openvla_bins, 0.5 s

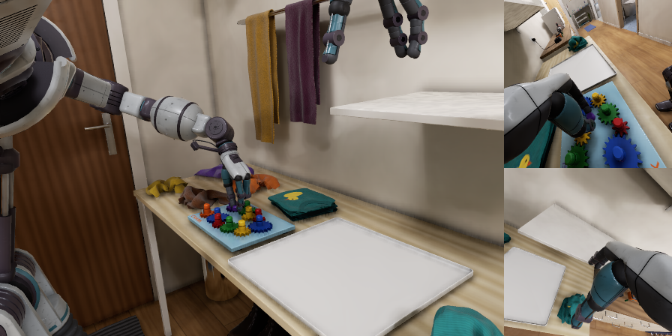R 182 -183 581, 8 96 27, 92 -17 35, 119, tips 21 -14 152, 30 130 154, 6 130 155. L -49 114 1209, 3 98 21, -60 -15 78, 6, tips 21 -38 153, 24 -75 155, 8 -55 83. Camera 518, -8 -96 -26

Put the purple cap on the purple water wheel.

128 128 128 128 128 128 255 128 128 128 128 128 128 128 128 128 117 107 210 128 128 128 0 128 128 128 128 128 128 128 128 128
